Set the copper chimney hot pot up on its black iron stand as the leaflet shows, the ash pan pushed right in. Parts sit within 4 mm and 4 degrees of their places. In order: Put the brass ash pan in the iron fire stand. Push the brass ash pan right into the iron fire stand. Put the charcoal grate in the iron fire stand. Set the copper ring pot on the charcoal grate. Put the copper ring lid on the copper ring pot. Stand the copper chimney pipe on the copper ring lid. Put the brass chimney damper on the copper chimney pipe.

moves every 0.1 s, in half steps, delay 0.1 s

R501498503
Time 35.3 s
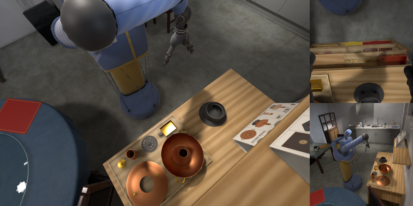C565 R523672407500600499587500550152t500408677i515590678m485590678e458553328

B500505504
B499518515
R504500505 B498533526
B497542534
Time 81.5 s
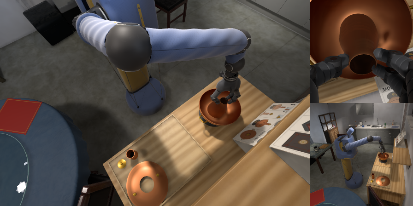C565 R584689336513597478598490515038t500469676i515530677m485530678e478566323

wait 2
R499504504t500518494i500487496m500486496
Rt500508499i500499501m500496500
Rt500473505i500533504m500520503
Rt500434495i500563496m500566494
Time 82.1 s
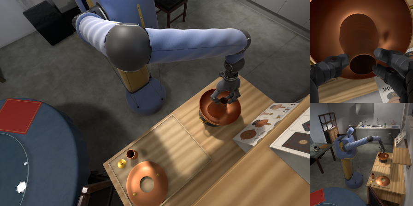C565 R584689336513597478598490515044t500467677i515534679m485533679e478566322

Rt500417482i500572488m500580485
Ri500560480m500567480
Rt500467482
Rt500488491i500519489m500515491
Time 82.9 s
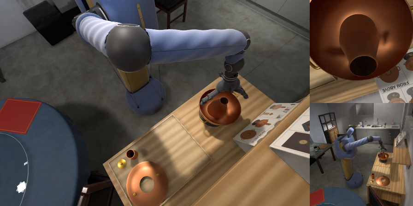C565 R584690336513597478598490515152t500381657i515618660m485618660e478567322

R489490491t500505505i500494503m500494503
R477482481500498500500e473488489
R459470464498496499500t500505505i500496502m500496503e454478481
R444462452497496500500i500496503m500496503e439478471
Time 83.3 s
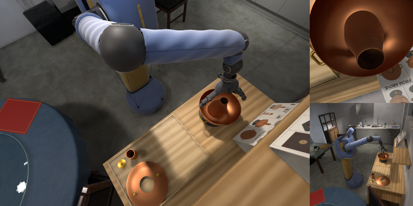C565 R580688333513597478598490517152t500386662i515613663m485612663e474565321

R433462440499494502500t500504503i500498501m500498501e427480466
R426468435499494502500t500502501i500497502m500498501e420482466
R425474431496492502500e417486466
R425482431496492502500e418492467
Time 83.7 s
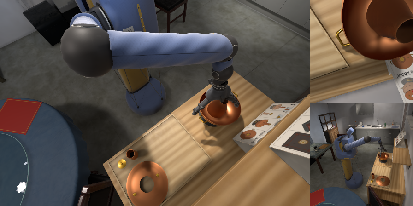C565 R562680317514596477597491523152t500390665i515609666m485609665e452558312

R423490430496492502500e418498467
R422500431496492502500e418504467
R423510430496490502500e420510468
R425518431494490501500e419516470
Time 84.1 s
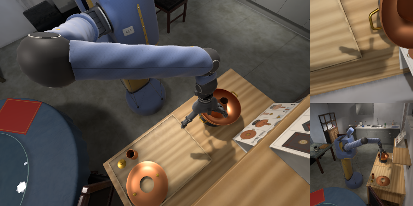C565 R545680301515596476595492530152t500390665i515609666m485609666e433558305

R423524433493490502500e423522471
R427532435493490502500e427528472
R429538435494490501500e429532473
R430540438496490502500e423544471
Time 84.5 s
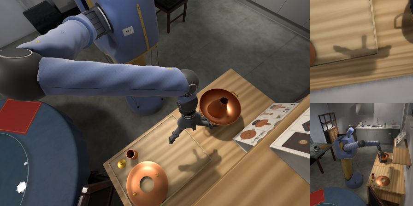C565 R528688285517595473592494538152t500390665i515609666m485609666e415563299

R428540436494490501500e414568463
R427542435494490501500e408578464
R426542435494490501500e407582468
R428542436494490501500
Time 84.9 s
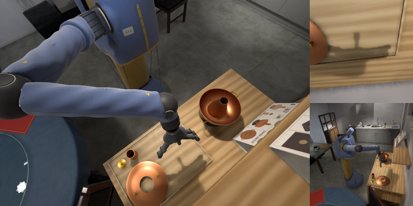C565 R512698270519594472589496546152t500390665i515609666m485609666e396578292

R430542438493490499500
R430542438493490499500e412566491
R430540438496492499500e413572493
R425542434496492499500e420560500
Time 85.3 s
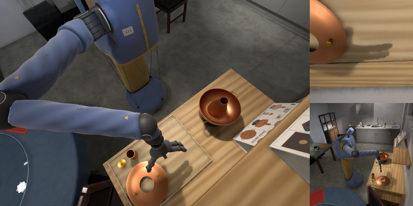C565 R498707257521593470585498552152t500390665i515609666m485609666e382587290

R427540435496492499500e428542506
R430540438496492499500e430548507
R430540438496492499500e427564508
R430540438496494499500
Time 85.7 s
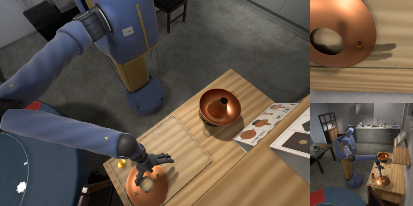C565 R482716242523592469582499558152t500390665i515609666m485609666e365598291

R436536443496496499500
R449528456496496499500
R463518470
R478508482
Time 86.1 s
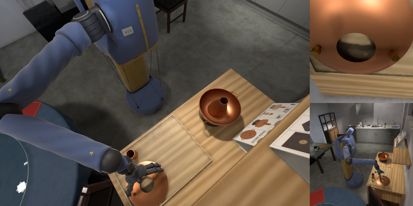C565 R468725230525592468579500561152t500390665i515608666m485609666e352608294

R492500494
R499498502
hold
hold
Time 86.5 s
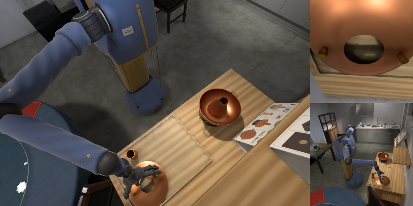C565 R467726229525591468580500561152t500390665i515608666m485609666e351609294

hold
hold
R502496501
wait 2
R503504500
R507514495498498499500
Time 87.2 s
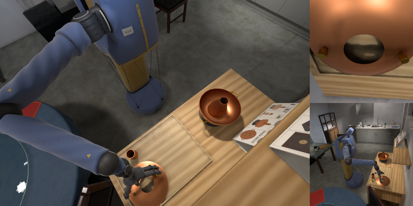C565 R467726228525591468579500561152t500390665i515608666m485609666e351609294

R508522494e515506494
R508524494e523510491
R509520495e519512492
R505518497e512514494
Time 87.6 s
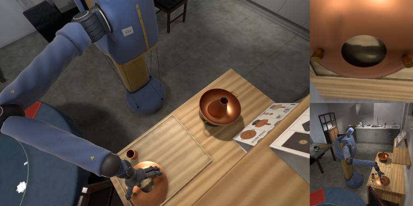C565 R469732226525591468579500561152t500390665i515608666m485609666e355610292

R503506500
R500498503
hold
Rt500505503i500496503m500496503
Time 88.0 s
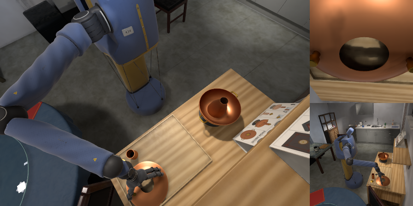C565 R469734226525591468579500561152t500390665i515608666m485609666e356611292

Rt500513509i500488509m500488509
hold
Rt500510507i500488508m500488508
Rt500505503i500486506m500499500
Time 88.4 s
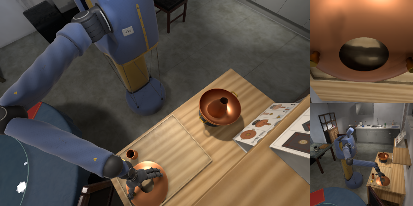C565 R469734226525591468579500561152t500400672i515601672m485602672e356611292

Rt500503501i500496502m500495502
Rt500511504i500492503m500489504
Rt500519507i500486505m500483507
R500498503499500502500t500521508i500484506m500482507
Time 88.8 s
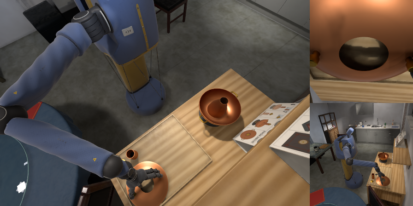C565 R469733226526591468579499561152t500402673i515597674m485599673e356611292

R499492504t500519507i500484506
R498486506i500484506
R495476509
R494464513m500482507
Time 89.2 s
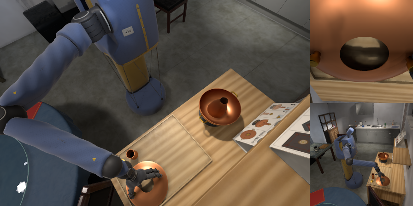C565 R469732226525591468579500561152t500404674i515596675m485599673e354611293

R493464512
R495470509
R498482506
hold
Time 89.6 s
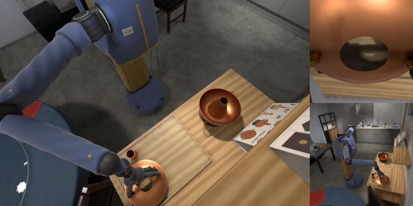C565 R467727228525591467579500561152t500404673i515596675m485598673e352609294

hold
hold
R507486511
R516478518
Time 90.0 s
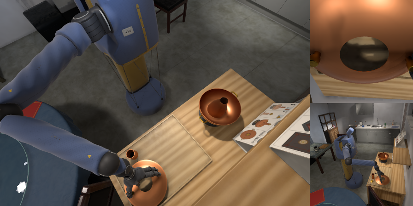C565 R468727228525591468579500561152t500404673i515596675m485598673e352609294

R527470527e517488495
R537462537e522480495
R547450546
R554444554502500501500
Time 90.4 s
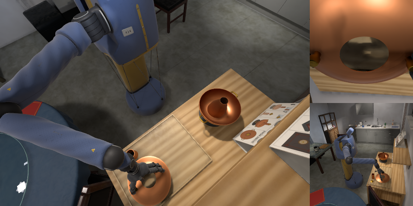C565 R474720234525591467579500561152t500404673i515596675m485598673e355606293

R562438560
R566434564e548464492
R566434564e552460493
R566434564502500501500e555464493
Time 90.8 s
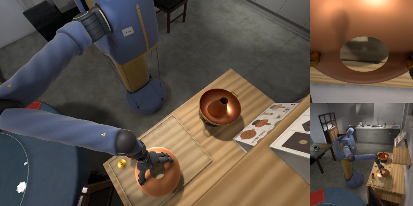C565 R488708247525591467579500561152t500404673i515596675m485598673e363599291

R568434566e556466494
R568434563503500500500e559464497
R568436566e562462499
R567436567502498501500i500486505m500482507e564462501
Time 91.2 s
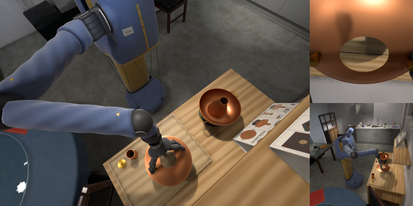C565 R503694260525592468579500561152t500404673i515596675m485598673e376590290

R567440567502498501500e568466501
R571444568502500501500e571464504
R574450571502500501500e577468506
R574456573e579470508
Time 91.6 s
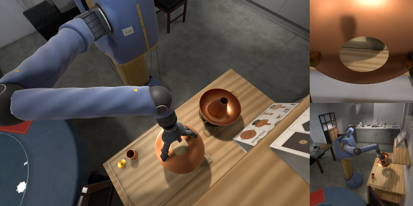C565 R518682275524592469579500561152t500404673i515595675m485598673e391581291

R574462573503500500500e582474510
R576466575e585478513
R577474576e588482515
R577478576502498501500e589484518
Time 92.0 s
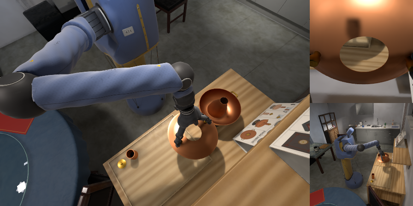C565 R535675291524592470579499561152t500404673i515595675m485598673e410574294

R577486576e590488519
R579490577e591472530
R579494577e594458543
R579494577e591474540
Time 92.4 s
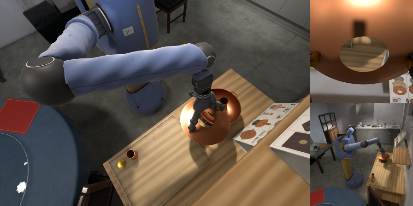C565 R555674309523593471579499561152t500404673i515595675m485598673e437565303

R576496577503500500500t500518507i500488505m500481507e589496534
R577498576e586502534
R574498571e580504534
R567498567e576508533
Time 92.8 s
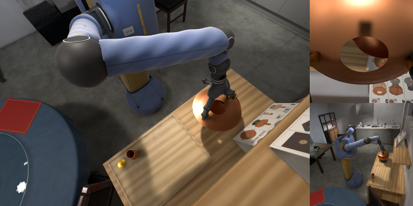C565 R571674323523593472579499561152t500404673i515595675m485598673e453563309

R554496557e561508529
R543496545e545506524
R529494531
R519494521
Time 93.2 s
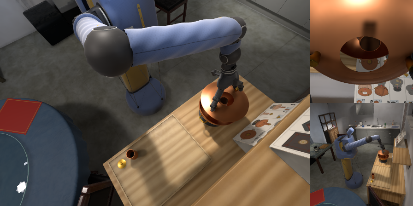C565 R583674334523593472579499561152t500404673i515595675m485598673e468564318

R508496512
hold
hold
hold
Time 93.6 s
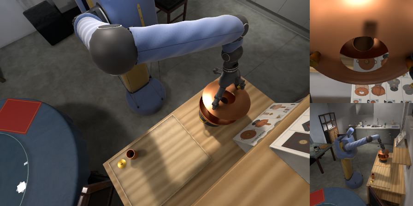C565 R584674335523593472579499561152t500404673i515595675m485598673e470564318

hold
R500506503
R500520503
R499538504
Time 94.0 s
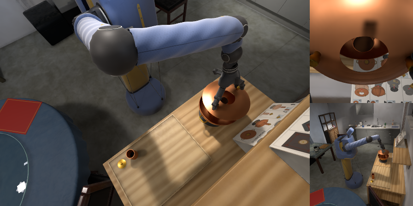C565 R584677335523593472579499561152t500404673i515595675m485598673e470566318

R499552504
R500556503e513536490
R500550503e511528493
R499536504i500489504
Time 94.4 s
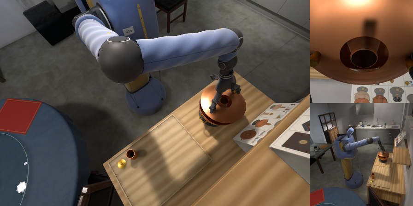C565 R584688335523593472579499561152t500404673i515595675m485598673e472571316

R498520506
R499506504
hold
hold
